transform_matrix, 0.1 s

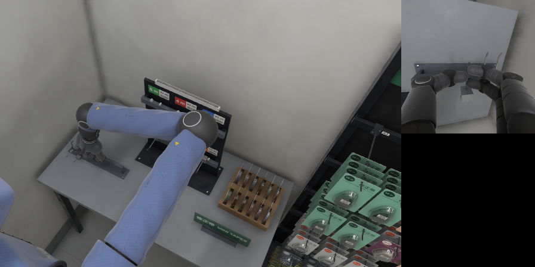R 615 210 109, 4 22 -98, -2 98 21, 0, tips 0 -11 159, 15 8 160, -15 8 160. Base. Camera 31 -492 1533, 53 20 -82, 45 -89 8
matrix: -0.999 -0.019 0.043 0.615 -0.009 0.976 0.216 0.210 -0.046 0.215 -0.976 0.109; gripper: 0.000; thumb: 0.000 -0.011 0.159; index: 0.015 0.008 0.160; middle: -0.015 0.008 0.160
base: 0.000 0.000 0.000

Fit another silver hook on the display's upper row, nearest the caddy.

matrix: -0.999 -0.018 0.038 0.627 -0.010 0.978 0.210 0.170 -0.041 0.209 -0.977 0.143; thumb: 0.000 -0.006 0.155; index: 0.015 0.003 0.157; middle: -0.015 0.003 0.158
